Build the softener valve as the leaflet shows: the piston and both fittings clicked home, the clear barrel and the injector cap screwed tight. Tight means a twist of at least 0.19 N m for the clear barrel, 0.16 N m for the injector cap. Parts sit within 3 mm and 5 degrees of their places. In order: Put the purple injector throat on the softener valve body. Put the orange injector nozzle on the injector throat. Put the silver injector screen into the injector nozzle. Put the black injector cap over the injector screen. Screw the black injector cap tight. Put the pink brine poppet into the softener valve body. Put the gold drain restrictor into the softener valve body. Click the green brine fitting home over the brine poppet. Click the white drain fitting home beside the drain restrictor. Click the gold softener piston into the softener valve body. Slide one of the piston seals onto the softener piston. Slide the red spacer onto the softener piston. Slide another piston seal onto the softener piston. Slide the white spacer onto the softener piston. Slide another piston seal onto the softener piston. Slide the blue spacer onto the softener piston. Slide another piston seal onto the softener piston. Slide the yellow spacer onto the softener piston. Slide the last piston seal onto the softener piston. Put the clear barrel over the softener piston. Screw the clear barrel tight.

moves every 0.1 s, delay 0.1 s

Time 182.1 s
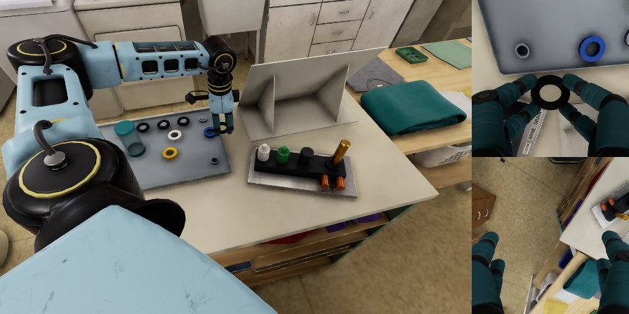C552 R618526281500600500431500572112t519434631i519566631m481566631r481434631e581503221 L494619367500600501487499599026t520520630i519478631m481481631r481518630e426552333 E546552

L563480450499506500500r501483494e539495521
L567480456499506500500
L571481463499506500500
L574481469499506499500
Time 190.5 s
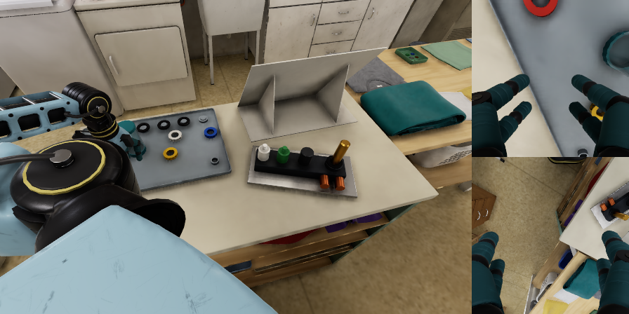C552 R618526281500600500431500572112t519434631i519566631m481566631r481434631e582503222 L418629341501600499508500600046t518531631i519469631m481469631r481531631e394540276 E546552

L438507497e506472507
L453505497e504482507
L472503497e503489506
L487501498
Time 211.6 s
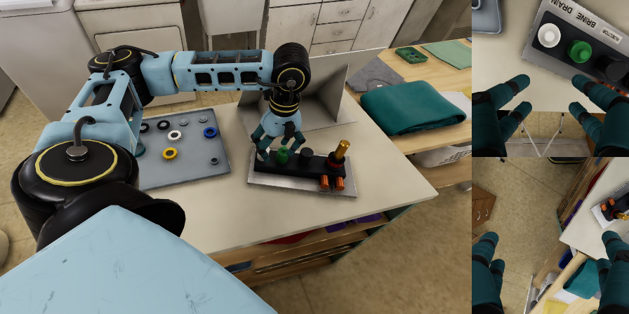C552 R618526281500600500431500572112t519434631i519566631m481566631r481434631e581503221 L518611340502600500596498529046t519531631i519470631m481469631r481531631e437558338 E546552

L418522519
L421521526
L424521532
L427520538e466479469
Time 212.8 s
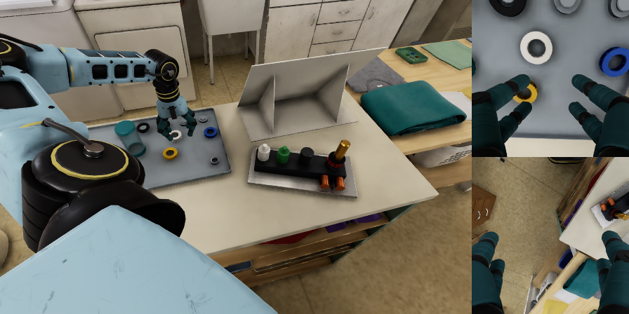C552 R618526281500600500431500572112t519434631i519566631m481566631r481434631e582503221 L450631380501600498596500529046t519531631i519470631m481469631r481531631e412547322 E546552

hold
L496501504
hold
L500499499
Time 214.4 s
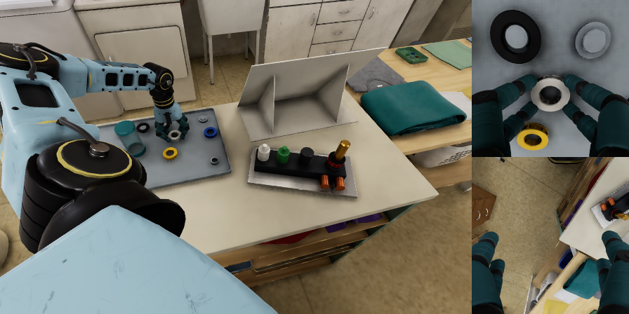C552 R618526281500600500431500572112t519434631i519566631m481566631r481434631e582503221 L446643386500600500596500529027t519522631i519478631m481479631r481522631e416551325 E546552

L504487495m500515495
L509476488i500514495
L522470472t499496499i500508497m500508497r500492497
L536469457i500509497r500491497e485489485
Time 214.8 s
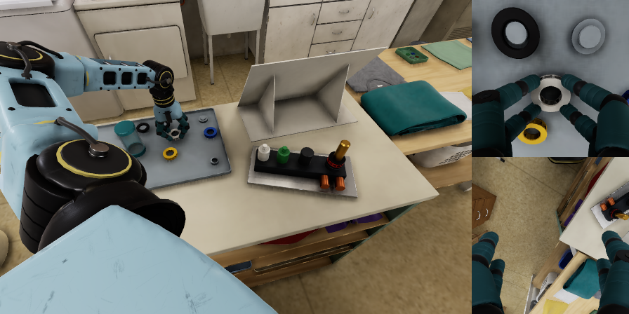C552 R618526281500600500431500572112t519434631i519566631m481566631r481434631e582503221 L447639383500600500596500529022t520519629i519481630m481482630r481519630e413548323 E546552

L548472446t499494498i500511496m500510496r500489496
L554475441t499492498i500513496m500512496r500487496
L558478442m500513495r500486495
L561478444
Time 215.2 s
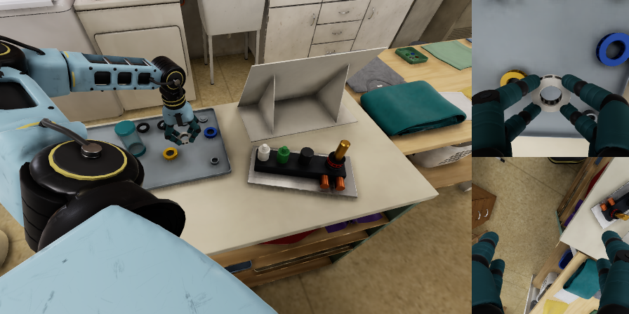C552 R618526281500600500431500572112t519434631i519566631m481566631r481434631e582503221 L463630367500600501596500529022t519519630i519481630m481481630r481519630e410545319 E546552

L565478448i500513495
L568477452
L571477458
L574476463
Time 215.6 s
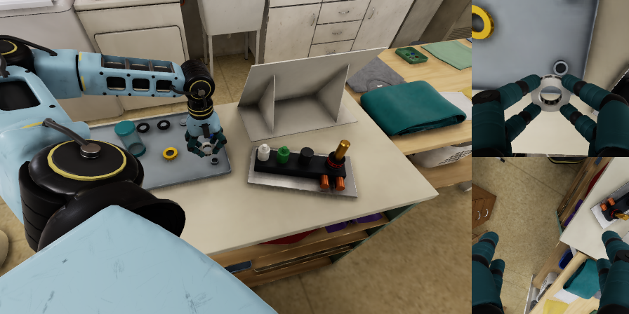C552 R618526281500600500431500572112t519434631i519566631m481566631r481434631e582503221 L484623351500600501596500529022t519519630i519482630m481482630r481519630e416549326 E546552

L576476469
L578476475
L580476481e575521532
L581477486t500493498i500511496m500511496r500488496e581517525
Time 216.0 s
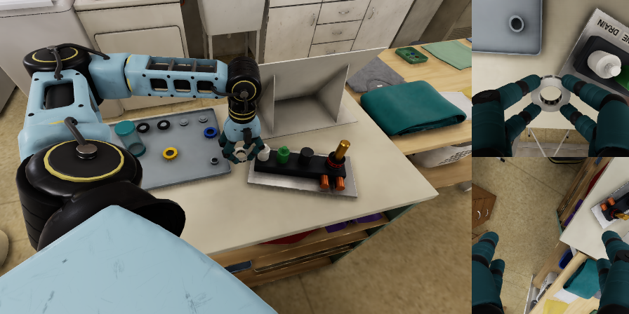C552 R618526281500600500431500572112t519434631i519566631m481566631r481434631e581503221 L509615341500600500596500529022t519519630i519482630m481482630r481519630e436559338 E546552

L581476493t500492497i500513495m500513495r500486495e583509518
L581477498
L581477504
L580478508i500514495m500513496
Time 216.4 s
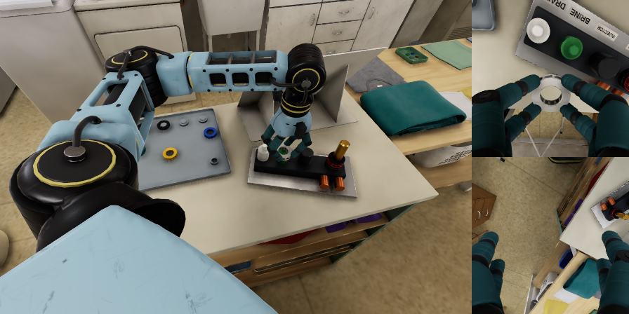C552 R618526281500600500431500572112t519434631i519566631m481566631r481434631e581503221 L536608340499600499596501529022t520519630i519481630m481482630r481519630e464561342 E546552

L578479513
L573481515
L560484513
L545488511
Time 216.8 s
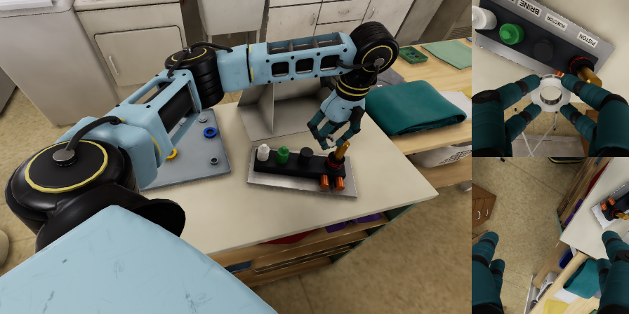C552 R618526281500600500431500572112t519434631i519566631m481566631r481434631e581502221 L561601344499600499596502529022t520519630i519481630m481482630r481519630e489557337 E546552

L526493507
hold
hold
Lt499496499i500509497m500507497r500491497
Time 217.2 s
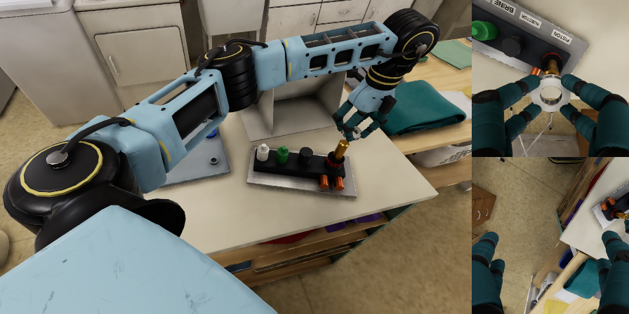C552 R618526281500600500431500572112t519434631i519566631m481566631r481434631e581502221 L571599346499600499596501529022t520519630i519481630m481482630r481519630e496555334 E546552

hold
hold
L499510500
L498519500
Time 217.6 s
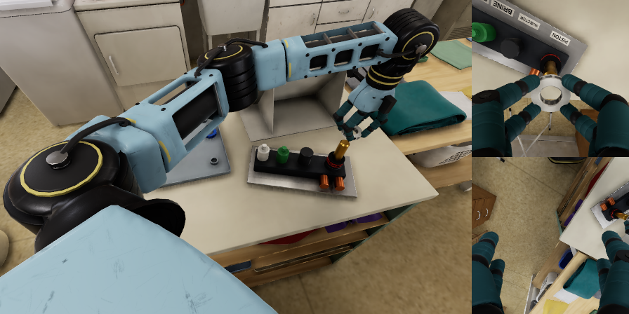C552 R618526281500600500431500572112t519434631i519566631m481566631r481434631e581503221 L571599346500600500596500529022t519520630i519481630m481481630r481519630e496555334 E546552

L498524500501500501500
L498522500
L499516499
L499513499
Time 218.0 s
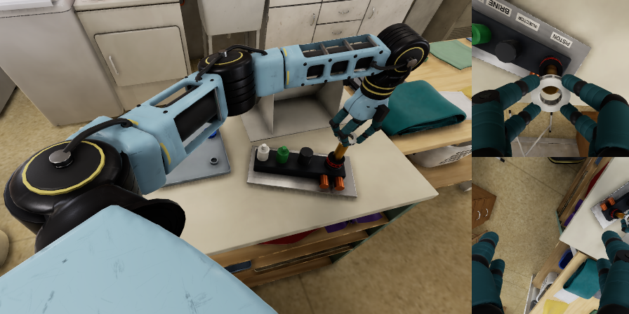C552 R618526281500600500431500572112t519434631i519566631m481566631r481434631e581503221 L570606347499600501596501529022t519520630i519481630m481481630r481519630e495558333 E546552

L499514499
L498518499
L499526499
L499532499
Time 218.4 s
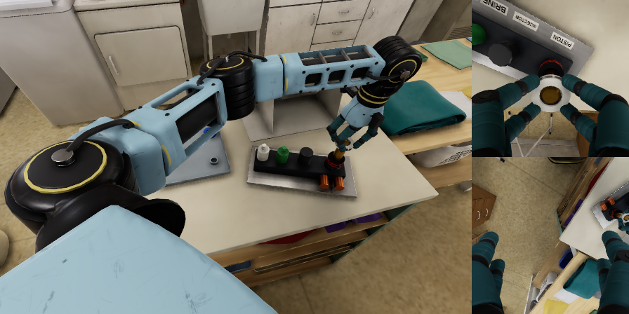C552 R618526281500600500431500572112t519434631i519566631m481566631r481434631e581503221 L570611347499600501596501529022t519520630i519481630m481481630r481519630e495561333 E546552

L499532499
L499527499i501510497m501509498r501490497
L499517499t499496499i501509497m501508498r501491497
Li501509497m501508498r501491497
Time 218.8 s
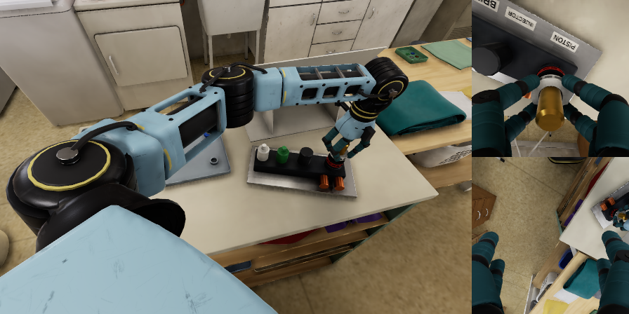C552 R618526281500600500431500572112t519434631i519566631m481566631r481434631e581503221 L570622347499600501596501529022t519520630i519481630m481481630r481519630e495565332 E546552

Li501509497m501508498r501491497
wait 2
Lt500497499i500507498m500506498r500493498
Lt500499499i500502499m500502499r500498499
Lt500501500i500499500m500499500r500501500
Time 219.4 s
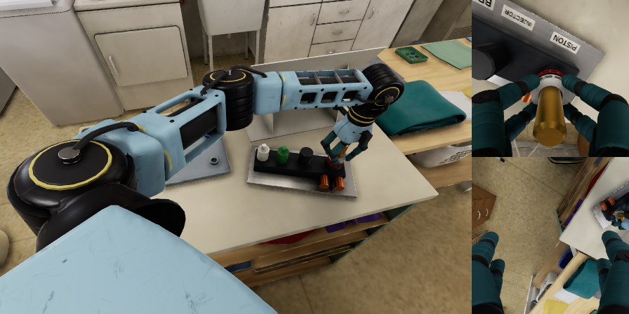C552 R618526281500600500431500572112t519434631i519566631m481566631r481434631e581503221 L570623347499600501596501529023t519520630i519480630m481481630r481520630e495565332 E546552

Lt500503500i500497500m500497500r500503500
Lt500505500i500495500m500495500r500505500
Lt500509501i500491501m500491501r500508501
Lm500491501r500508501
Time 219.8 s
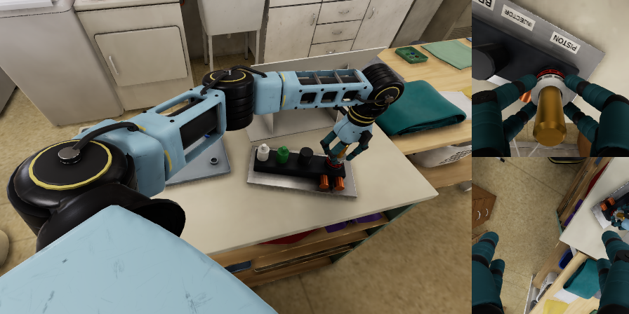C552 R618526281500600500431500572112t519434631i519566631m481566631r481434631e581503221 L570623347499600501596501529034t519525630i519475630m481476630r481525630e495565332 E546552

Lm500494501r500505501
L499497499t499501500i500498500
L499486499
L498471499
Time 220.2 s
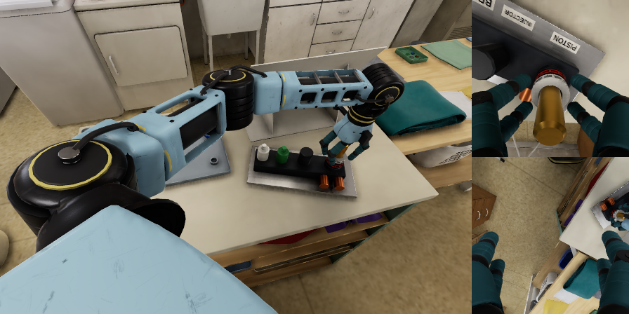C552 R618526281500600500431500572112t519434631i519566631m481566631r481434631e581503221 L570622347499600501596501529043t518530631i519471631m481470631r481529631e495564332 E546552

L494451498
L487439497t500502500i500498500m500499500r500502500
L466448494499501500500
L443467491
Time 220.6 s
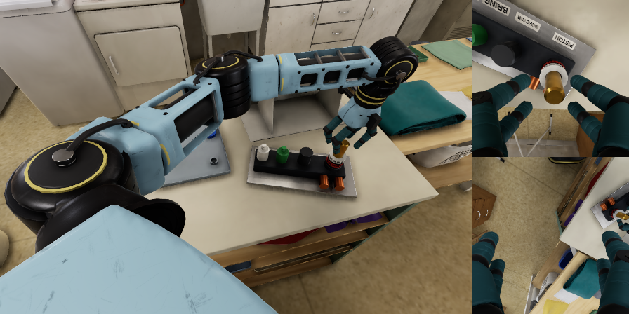C552 R618526281500600500431500572112t519434631i519566631m481566631r481434631e581503221 L567605346500600501596500529045t518531631i519470631m481470631r481530631e491558336 E546552

L426490490
L418505490
L416514493499501501500
L416517496
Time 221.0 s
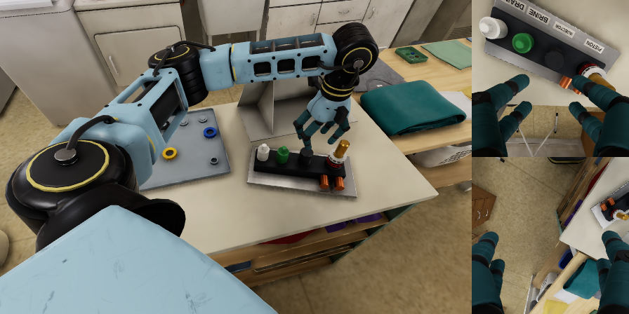C552 R618526281500600500431500572112t519434631i519566631m481566631r481434631e581503221 L542604343501600501596499528046t518531631i519469631m481469631r481531631e466560342 E546552

L416518500
L417518503
L417518509499501501500
L418518513
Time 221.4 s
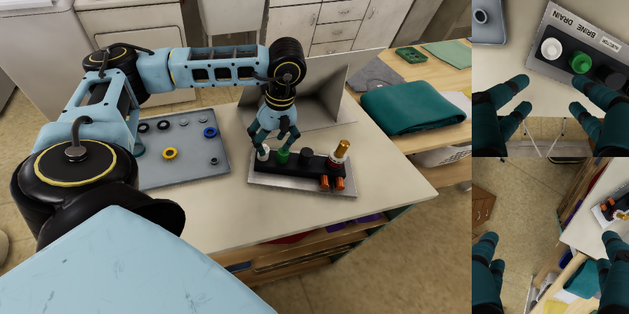C552 R618526281500600500431500572112t519434631i519566631m481566631r481434631e581503221 L515610345501600501596499527046t518531631i519469631m481469631r481531631e438558339 E546552

L419519519499501501500
L421519523
L423518529
L425517533500501501500
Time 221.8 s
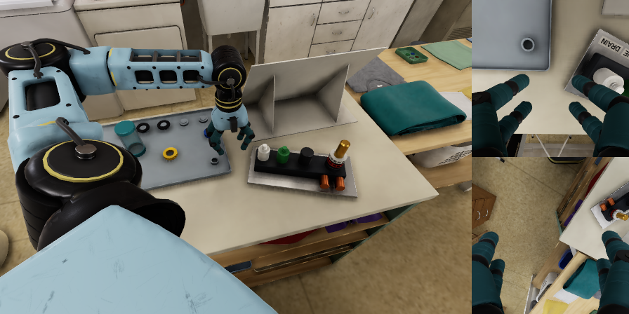C552 R618526281500600500431500572112t519434631i519566631m481566631r481434631e582503221 L489617353500600500597500526046t518531631i519469631m481469631r481531631e418550327 E546552

L428517538
L430518541e480489479
L432517546
L435517549501501500500
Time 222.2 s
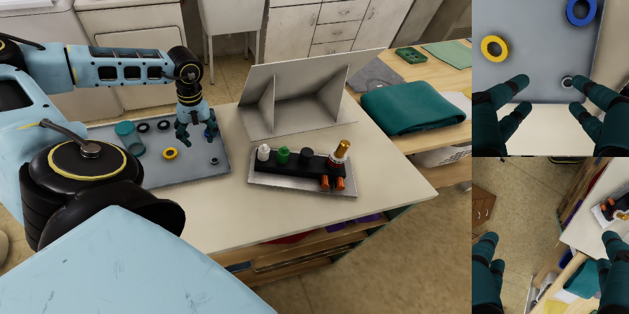C552 R618527281500600500431500572112t519434631i519566631m481566631r481434631e582503221 L466623366500600500597500525046t518531631i519469631m481469631r481531631e410545319 E546552

L438517553
L440516555
L444516557501501501500
L449514555
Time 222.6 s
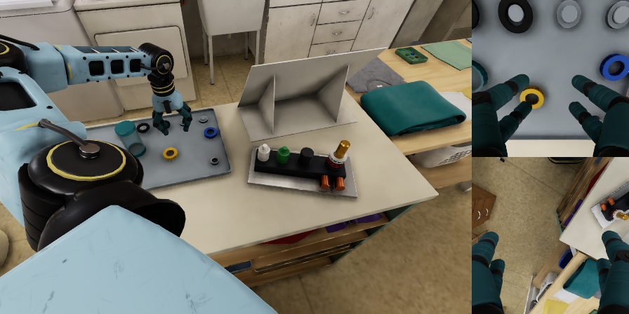C552 R618527281500600500431500572112t519434631i519566631m481566631r481434631e582503221 L446629385501600499597499524046t518531631i519469631m481469631r481531631e412547321 E546552

L460512546
L470508534
L483505520
hold
